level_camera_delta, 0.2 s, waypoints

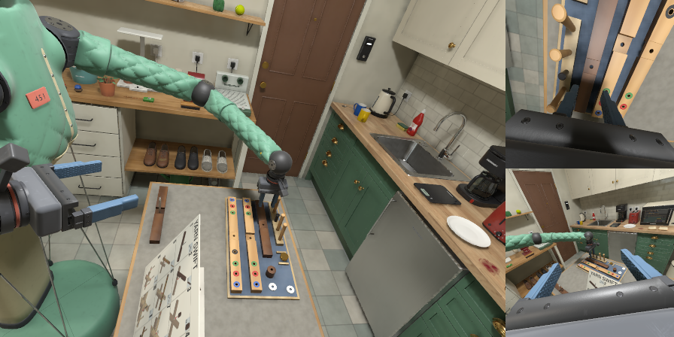R -173 341 374, 66 18 73, 75 -5 -66, 110. L 219 753 853, 0 100 0, -99 0 -11, 42. Camera 872, 12 57 82, 98 -21 0

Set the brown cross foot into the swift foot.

R501500500500500500500 L501519501500500500500
